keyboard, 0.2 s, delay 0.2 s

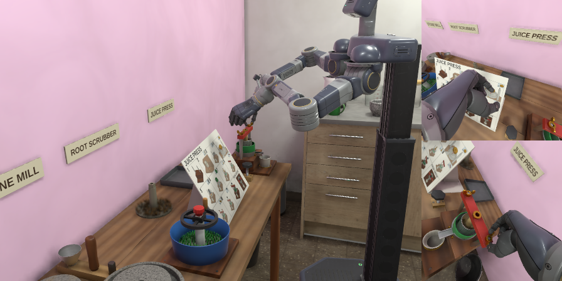R 180 511 1886, 0 100 -1, -96 0 -28, 10, tips 7 29 124, 17 63 125, 7 44 68, -10 41 61, -21 40 56. L 98 420 1568, -21 84 50, 92 0 39, 15, tips 15 -26 125, 15 -68 126, 6 -44 74, -10 -40 66, -21 -39 60. Base. Camera 725, -1 30 95, 100 4 0

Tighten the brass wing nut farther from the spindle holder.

R> w2 q1 x10 thumb -1 -2 0 index 0 1 -1 ring 0 0 1
